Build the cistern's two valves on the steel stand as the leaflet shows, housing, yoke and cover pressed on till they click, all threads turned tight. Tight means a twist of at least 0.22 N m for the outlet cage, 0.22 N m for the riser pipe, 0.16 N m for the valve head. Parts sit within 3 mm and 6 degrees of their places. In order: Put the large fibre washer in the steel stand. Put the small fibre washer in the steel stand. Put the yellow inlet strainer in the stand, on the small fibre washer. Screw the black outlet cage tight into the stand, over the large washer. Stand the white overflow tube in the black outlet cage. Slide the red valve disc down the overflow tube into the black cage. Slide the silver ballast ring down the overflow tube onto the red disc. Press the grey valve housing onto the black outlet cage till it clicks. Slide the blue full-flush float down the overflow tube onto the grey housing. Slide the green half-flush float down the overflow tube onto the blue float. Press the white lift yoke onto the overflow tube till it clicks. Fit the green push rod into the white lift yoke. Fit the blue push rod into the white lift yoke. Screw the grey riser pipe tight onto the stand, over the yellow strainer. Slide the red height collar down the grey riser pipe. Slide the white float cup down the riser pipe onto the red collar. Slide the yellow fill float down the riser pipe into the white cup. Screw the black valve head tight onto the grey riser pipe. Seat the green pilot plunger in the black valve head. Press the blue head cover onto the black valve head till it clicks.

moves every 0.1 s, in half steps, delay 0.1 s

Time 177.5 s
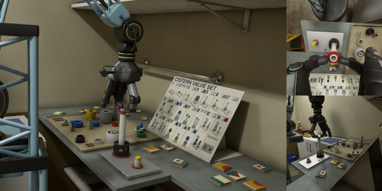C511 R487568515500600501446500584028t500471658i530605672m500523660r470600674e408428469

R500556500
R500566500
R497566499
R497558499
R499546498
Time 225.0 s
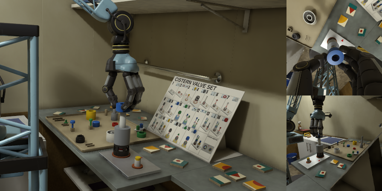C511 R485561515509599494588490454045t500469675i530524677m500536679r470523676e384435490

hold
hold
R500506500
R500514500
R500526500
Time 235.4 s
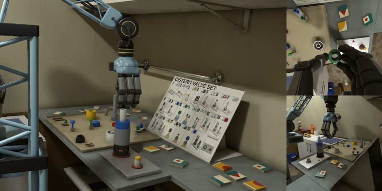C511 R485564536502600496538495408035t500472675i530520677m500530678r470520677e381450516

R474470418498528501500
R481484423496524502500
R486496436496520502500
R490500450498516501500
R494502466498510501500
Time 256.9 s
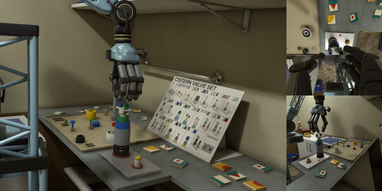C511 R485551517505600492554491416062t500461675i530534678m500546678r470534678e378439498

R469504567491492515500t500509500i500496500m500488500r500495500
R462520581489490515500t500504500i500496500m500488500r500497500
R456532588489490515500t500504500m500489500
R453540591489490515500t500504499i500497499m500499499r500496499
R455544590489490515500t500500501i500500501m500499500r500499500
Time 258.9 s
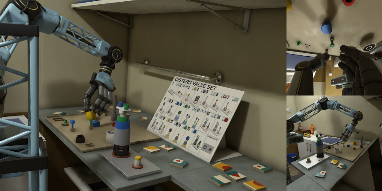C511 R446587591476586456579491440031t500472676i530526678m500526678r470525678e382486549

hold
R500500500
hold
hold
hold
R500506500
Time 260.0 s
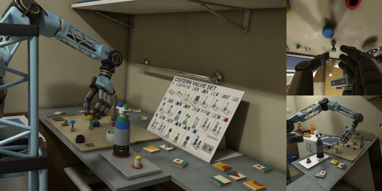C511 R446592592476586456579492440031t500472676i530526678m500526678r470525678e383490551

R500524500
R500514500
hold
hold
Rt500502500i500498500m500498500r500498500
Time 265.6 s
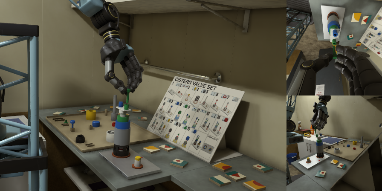C511 R489546510535586463581492558011t500484676i530512676m500518678r470512676e386429473

R496502510504500498500
R495506509
R497510503
R499510503
R501508502
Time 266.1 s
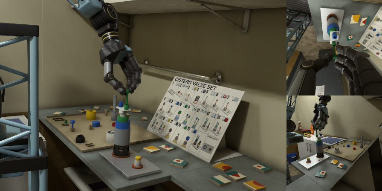C511 R488547511536586464581490558011t500484676i530512676m500518678r470512676e385429473

R500506500502500499500
R499506498
hold
hold
hold
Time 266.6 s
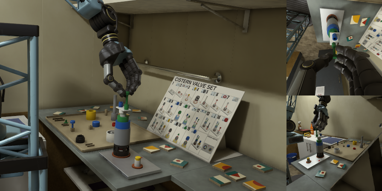C511 R488548511536586465581490558011t500484676i530512676m500518678r470512676e385429474

hold
R500504500
R501508502
R500514500
R500516500
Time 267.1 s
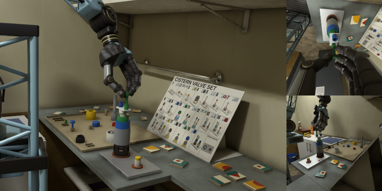C511 R488549511536586465581490558011t500484676i530512676m500518678r470512676e385429475

R500514500
R500508500
hold
hold
hold
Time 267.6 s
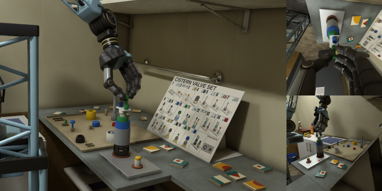C511 R488552511536586465581490558011t500484676i530512676m500518678r470512676e384430478

Rt500503499m500496498
Rt500501500m500499500
Rt500499500i500501500m500501500r500501500
hold
Rt500498500i500502500m500501500r500502500
Ri500502500r500502500
Rt500494499i500506500m500505499r500506500
Rt500492500i500508501m500506500r500508501
Rm500504500r500508502
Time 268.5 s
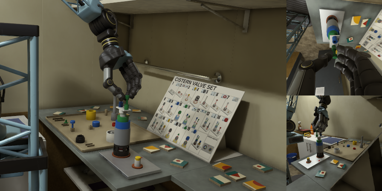C511 R488552511536586465581490558019t500480676i530516676m500522678r470516676e384430478

Rt500496500i500505501m500501500r500506501
Ri500503501m500499500
hold
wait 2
R500492500
R500480500t500498500i500503500m500501499r500502500
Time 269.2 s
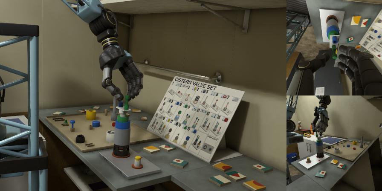C511 R488552511536586465581490558026t500474676i530523678m500524678r470523678e384430478

R500462500t500495500i500505500m500504499r500505500
R498452501m500504500e505488459
R492456508t500497500
R485470517
R473494533
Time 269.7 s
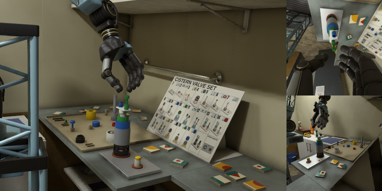C511 R487543512536587465581489558034t500470676i530527678m500527678r470528678e386428469

R459514547498498501500
R445532560
R439542567
R437548572
R434550575
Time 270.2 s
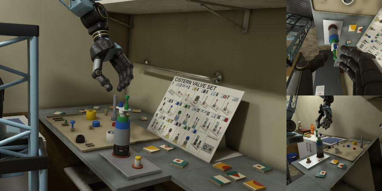C511 R476547524537586465580490559034t500470676i530528678m500528678r470528678e379430478

R433550573501498502500
R434550571
R437550572501498502500
R437552572
R437552572501498502500
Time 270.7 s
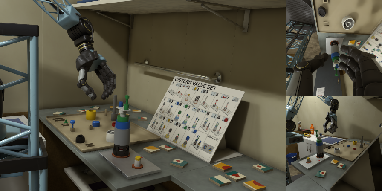C511 R459560542537586464580491560034t500470676i530528678m500528678r470528678e368439495

R437552572
R436552570
R437552572501498502500
R436552570
R438550569
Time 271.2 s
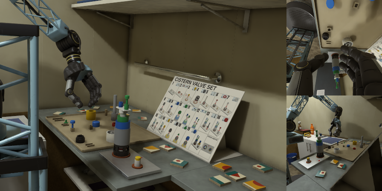C511 R445572558537586464579491560034t500470676i530528678m500528678r470528678e359449509

R443546565
R450540558503498501500
R460534545
R469526535
R478518524
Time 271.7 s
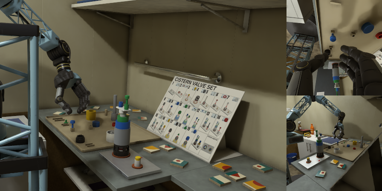C511 R430584574537586465578492562034t500470676i530528678m500528678r470528678e353460519

R486510514
R494504507
hold
hold
hold
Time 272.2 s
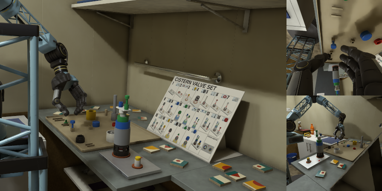C511 R426587579537586465578491562034t500470676i530528678m500528678r470528678e351462521

hold
R500506500
R498516501
R496530502
R497540503
R499540503
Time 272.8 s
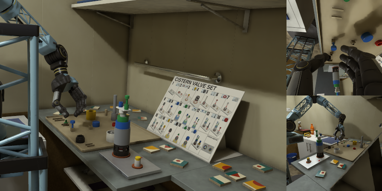C511 R425590579537586465578492562034t500470676i530528678m500528678r470528678e351464523

R502532499
R499522498
R500514500
hold
R500502500
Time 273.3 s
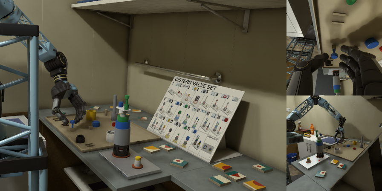C511 R425598579537586465578492561034t500470676i530528678m500528678r470528678e350468526

hold
Rt500503500i500497500m500496500r500498500
Rt500507500i500494500m500493500r500494500
Rt500510500i500490500m500490500r500491500
Rt500511500i500489500m500493500r500489500
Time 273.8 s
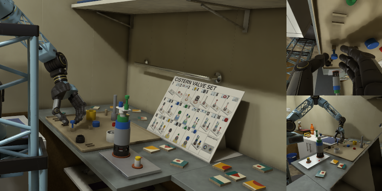C511 R425598579537586465578491562029t500472676i530525678m500525678r470526678e350468526

Rt500505500i500495500m500494500r500496500
Rt500499500i500496500m500499499r500496500
Rt500502499i500500499m500497499r500501500
Rt500506498i500499499m500496498r500499499
Rt500509497i500498499m500495498r500498499
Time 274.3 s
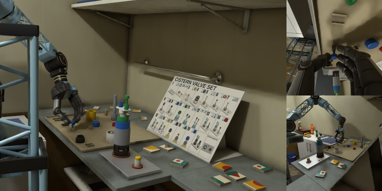C511 R425598579537586465578491562019t500478676i530516678m500520679r470517678e350468526

Rt500509497m500494498r500497499
Ri500498500
Rt500506498m500492498
hold
Ri500499500
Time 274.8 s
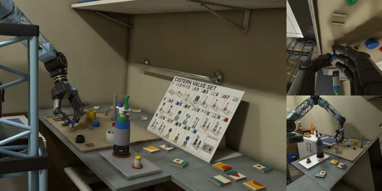C511 R425598579537586465578491562017t500481675i530514677m500521679r470515677e350468526

hold
R500498500
R500490500
R500478500
R502458499
R507442495e501474471
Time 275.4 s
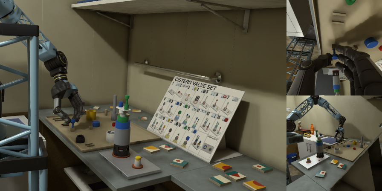C511 R425596579537586465578491562017t500481675i530513677m500521679r470515677e351467525

R521432478498498501500
R540434460
R557436444500496500500
R566442434499496498500
R568442430499496498500
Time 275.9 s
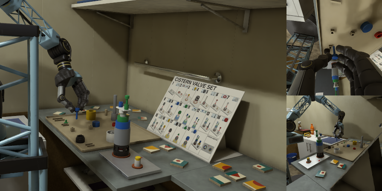C511 R432581573537587466577492563017t500481675i530513677m500521679r470515677e354456516

R568444430497496499500
R570444430498496501500
R570446430499496498500
R572448429499496498500m500491497
R570450430499494498500
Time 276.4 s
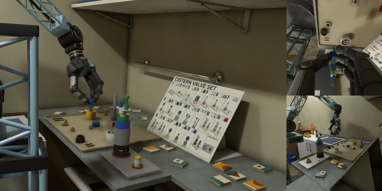C511 R450566555538587468575492566017t500481675i530513677m500521679r470515677e364443501

R572448429
R571448427497496499500
R571450427497496499500
R570454428499496498500
R565460432499496498500
